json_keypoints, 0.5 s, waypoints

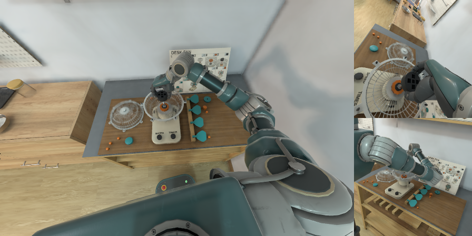R 539 -39 241, 0 -1 -100, 51 86 -1, 51, tips 15 14 124, 24 80 125, 6 80 125, -10 43 56, -22 42 51. Base. Head -14 60. Camera 119 -19 726, 48 -11 -87, -23 -97 0
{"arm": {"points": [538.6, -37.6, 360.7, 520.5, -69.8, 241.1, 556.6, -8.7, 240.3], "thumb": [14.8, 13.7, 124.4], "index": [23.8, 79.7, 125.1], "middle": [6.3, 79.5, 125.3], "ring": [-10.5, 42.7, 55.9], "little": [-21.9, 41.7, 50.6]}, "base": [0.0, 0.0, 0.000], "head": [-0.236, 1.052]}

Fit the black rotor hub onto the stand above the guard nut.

{"arm": {"points": [537.2, -38.8, 349.4, 523.2, -64.5, 229.6, 551.1, -15.7, 229.1], "thumb": [17.2, 36.7, 120.4], "index": [22.7, 68.8, 123.6], "middle": [6.2, 68.4, 123.0], "ring": [-10.7, 43.0, 55.7], "little": [-21.4, 41.2, 51.4]}, "base": [0.0, -0.1, 0.000]}
